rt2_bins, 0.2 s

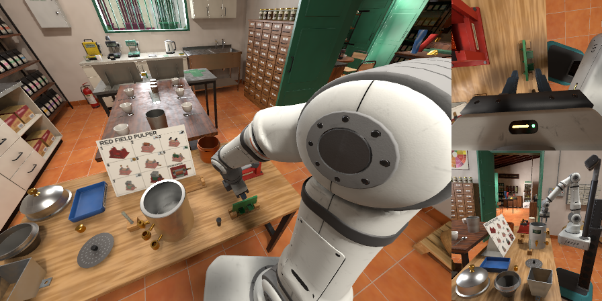R 368 97 172, 11 -29 -95, -92 -39 1, 36. Base. Camera 8 152 719, 75 2 -66, 2 -100 0

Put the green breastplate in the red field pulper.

0 128 127 123 128 128 128 171 128 128 128
